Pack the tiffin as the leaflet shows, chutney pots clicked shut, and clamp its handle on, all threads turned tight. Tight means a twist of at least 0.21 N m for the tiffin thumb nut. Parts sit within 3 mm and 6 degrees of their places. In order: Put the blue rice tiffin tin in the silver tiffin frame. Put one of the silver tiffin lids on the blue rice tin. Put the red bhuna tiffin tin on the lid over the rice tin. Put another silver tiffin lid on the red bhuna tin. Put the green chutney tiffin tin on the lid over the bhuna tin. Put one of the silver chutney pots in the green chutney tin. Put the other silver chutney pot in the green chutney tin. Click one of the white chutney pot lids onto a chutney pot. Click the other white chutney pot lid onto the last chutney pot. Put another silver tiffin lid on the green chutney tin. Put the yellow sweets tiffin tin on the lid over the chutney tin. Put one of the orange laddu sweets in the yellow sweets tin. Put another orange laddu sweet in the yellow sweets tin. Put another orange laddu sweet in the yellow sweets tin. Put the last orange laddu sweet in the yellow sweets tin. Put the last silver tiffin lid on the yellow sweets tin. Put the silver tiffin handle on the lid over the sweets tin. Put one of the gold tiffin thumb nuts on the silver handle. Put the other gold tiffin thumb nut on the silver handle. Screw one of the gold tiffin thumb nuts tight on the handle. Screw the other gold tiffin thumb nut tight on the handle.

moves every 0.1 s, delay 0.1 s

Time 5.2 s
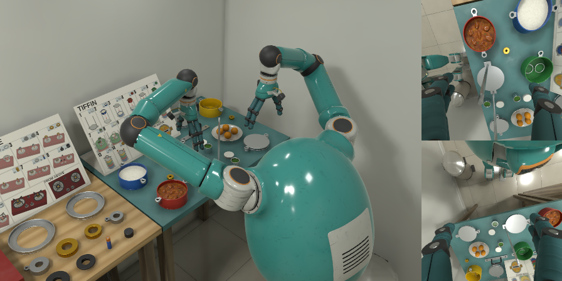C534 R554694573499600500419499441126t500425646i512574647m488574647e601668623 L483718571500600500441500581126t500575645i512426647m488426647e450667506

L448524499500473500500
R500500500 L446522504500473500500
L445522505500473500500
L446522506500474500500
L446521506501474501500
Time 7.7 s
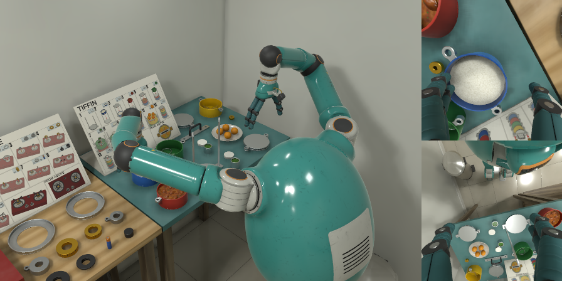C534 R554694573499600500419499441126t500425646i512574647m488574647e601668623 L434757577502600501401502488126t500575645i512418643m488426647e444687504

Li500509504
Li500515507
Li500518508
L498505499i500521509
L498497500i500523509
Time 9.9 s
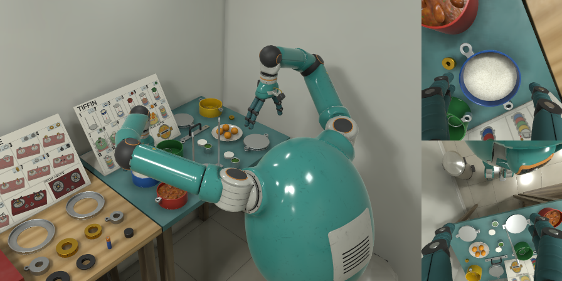C534 R554694573499600500419499441126t500425646i512574647m488574647e601668623 L441756579500600500402500479126t500575645i512426647m488426647e444686505

L500507500
hold
hold
hold
R485502502500491500500e493498498 L500501499t500491500i500508500m500508500
R469504505500481500500e486493494 Lt500488500i500512500m500512500
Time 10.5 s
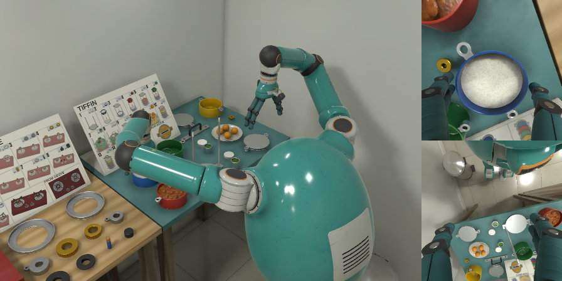C534 R554694573499600500419499441126t500425646i512574647m488574647e601668623 L441760579500600500402500479126t500575645i512426647m488426647e444688505

R457506507500474500500e478492491 Lt500489500i500511500m500511500
R451506509500469500500e475490488 Lt500496501i500499500m500499500e500497501
R448507509500468500500e473489486 Lt500495503i500502502m500503502
R448505509501468501500e472485482 Lt500485504i500510503m500511503
R448507509501467501500e468493482 Lt500478503i500517503m500517503
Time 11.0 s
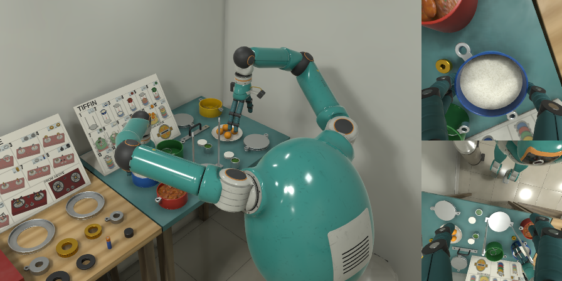C534 R530697577500600499457499410126t500425646i512574647m488574647e589663617 L441760579500600500402500479113t500565646i512435647m488435647e444687505

R448507509500467501500e466497481
R453506508500471501500e469499481 Lt500477501i500517501m500517501
R461504507501476501500e473503483
R476503504501485501500e481504489 Lm500518502
R490501501500494501500 Li500517502
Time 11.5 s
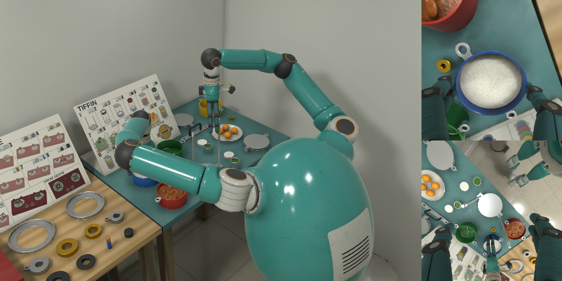C534 R504700582501600500512500401126t500425646i512574647m488574647e571661607 L441760579500600500402500479109t500563647i512437648m488437647e444687505

R498500500
hold
hold
R508507508 L503485501500507500500
R517516518 L507468503500515500500
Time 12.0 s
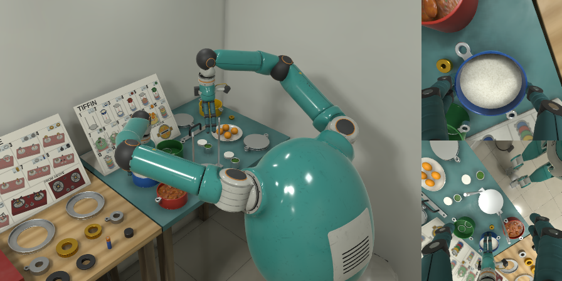C534 R502700583500600500517500401126t500425646i512574647m488574647e570662606 L441760579500600500402500479109t500563647i512437647m488437647e444687505

R525522527 L518454509500521500500
R531528532e535515527 L530448512500525500500
R533530534500499500500e538515525 L535447513500527501500
R533531535e540517523 L535446512500527501500
R533532535 L535449512500527500500
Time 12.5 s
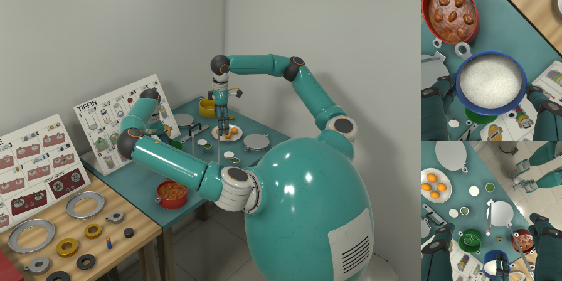C534 R516713597499600500517500402126t500425646i512574647m488574647e585669619 L453737583499600501402499520109t500563647i512437647m488437647e447677508

R533531535 L534448513500527500500
R533530534 L534447513500527500500
R534531535 L535448512500528500500
R533531535e538514507 L536450511499528500500
R533531535e536511504 L539453508500529500500
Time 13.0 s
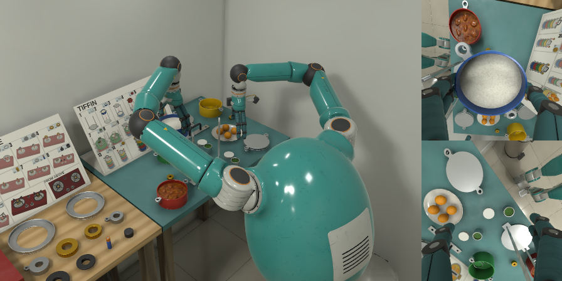C534 R534730617500600500518500402126t500425646i512574647m488574647e607680627 L472709590499600501426499567109t500563647i512437647m488437647e456666518

R534531534 L545469496500530500500
R533530533 L549486484500530500500e508483495
R528526529 L544499479500525500500e503486491
R522520524 L536504479500519500500e500493493
R513512514 L521505487500511499500
